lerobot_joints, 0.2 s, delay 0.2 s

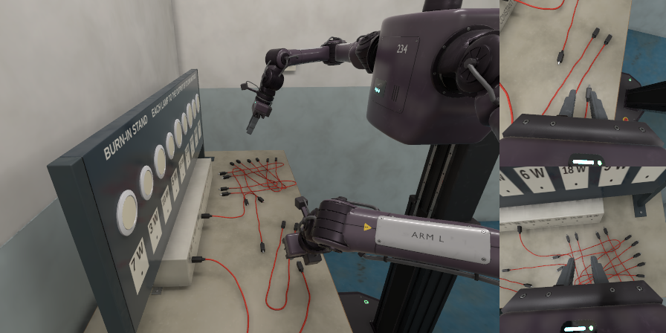R joints 50 86 -54 120 -67 -17 119, 463 -368 261, 41 0 -91, 0 -100 0, 30. L joints 7 53 -39 110 -55 -16 28, 351 124 72, 9 -54 -84, -99 -16 0, 26. Torso joints 849. Base. Camera 495 670 596, -3 -90 -43, -100 3 -1
{"right_j1.pos": 50.2, "right_j2.pos": 86.2, "right_j3.pos": -54.4, "right_j4.pos": 119.8, "right_j5.pos": -66.6, "right_j6.pos": -17.0, "right_j7.pos": 118.9, "right_grip.pos": 27, "left_j1.pos": 6.5, "left_j2.pos": 53.3, "left_j3.pos": -38.6, "left_j4.pos": 110.2, "left_j5.pos": -54.5, "left_j6.pos": -16.4, "left_j7.pos": 27.6, "left_grip.pos": 24, "t1.pos": 848.7, "forward.pos": 0.0, "left.pos": 0.0, "turn_left.pos": 0.0}

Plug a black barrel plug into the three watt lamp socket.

{"right_j1.pos": 50.2, "right_j2.pos": 86.2, "right_j3.pos": -54.4, "right_j4.pos": 119.9, "right_j5.pos": -66.6, "right_j6.pos": -17.0, "right_j7.pos": 119.0, "right_grip.pos": 27, "left_j1.pos": 8.6, "left_j2.pos": 52.1, "left_j3.pos": -41.6, "left_j4.pos": 106.2, "left_j5.pos": -57.3, "left_j6.pos": -14.0, "left_j7.pos": 19.5, "left_grip.pos": 24, "t1.pos": 848.7, "forward.pos": -0.1, "left.pos": 0.0, "turn_left.pos": 0.0}
